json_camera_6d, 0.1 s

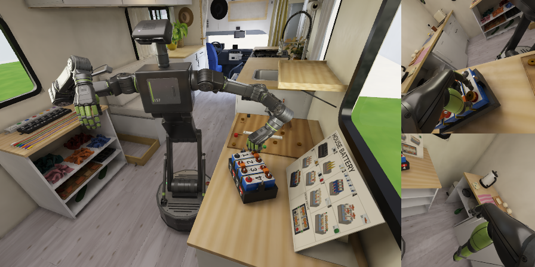R -423 -61 754, 6 83 56, 32 51 -79, 96, tips 15 -12 123, 21 106 124, 4 106 125, -13 107 122, -28 104 102. L 269 82 905, 6 83 55, 98 -14 10, 11, tips 5 -28 124, 25 -65 126, 7 -44 69, -10 -42 62, -21 -40 56. Base. Camera 726, -7 -83 -56
{"right": {"position": [-0.423, -0.061, 0.754], "rotation": [0.944, -0.226, 0.239, 0.324, 0.513, -0.794], "gripper": 0.096, "thumb": [0.015, -0.012, 0.123], "index": [0.021, 0.106, 0.124], "middle": [0.004, 0.106, 0.125], "ring": [-0.013, 0.107, 0.122], "little": [-0.028, 0.104, 0.102]}, "left": {"position": [0.269, 0.082, 0.905], "rotation": [-0.167, -0.539, 0.826, 0.984, -0.143, 0.105], "gripper": 0.011, "thumb": [0.005, -0.028, 0.124], "index": [0.025, -0.065, 0.126], "middle": [0.007, -0.044, 0.069], "ring": [-0.010, -0.042, 0.062], "little": [-0.021, -0.040, 0.056]}, "base": [0.000, 0.000, 0.000]}

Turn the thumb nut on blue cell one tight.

{"right": {"position": [-0.423, -0.061, 0.754], "rotation": [0.944, -0.226, 0.239, 0.324, 0.513, -0.795], "gripper": 0.096, "thumb": [0.015, -0.012, 0.123], "index": [0.021, 0.106, 0.124], "middle": [0.004, 0.106, 0.125], "ring": [-0.013, 0.107, 0.122], "little": [-0.028, 0.104, 0.102]}, "left": {"position": [0.269, 0.082, 0.905], "rotation": [-0.166, -0.539, 0.826, 0.984, -0.143, 0.105], "gripper": 0.014, "thumb": [0.017, -0.026, 0.123], "index": [0.014, -0.066, 0.125], "middle": [0.007, -0.044, 0.069], "ring": [-0.010, -0.042, 0.062], "little": [-0.021, -0.040, 0.055]}, "base": [0.000, 0.000, 0.000]}
